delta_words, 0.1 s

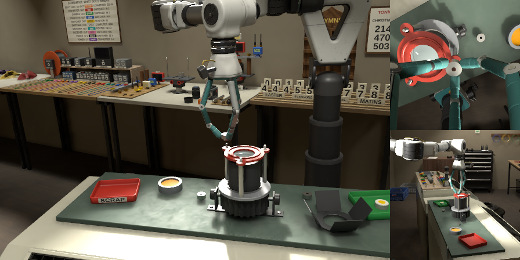R 62 306 868, 0 100 0, -35 0 94, 18, tips 0 -17 199, 12 7 198, -14 7 200. Base. Camera 1364, -2 32 95, 100 5 0

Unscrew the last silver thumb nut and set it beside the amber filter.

R left 21 up 23 away 21 cw 11 close 15t500509497i491494496m511492495 B500500500
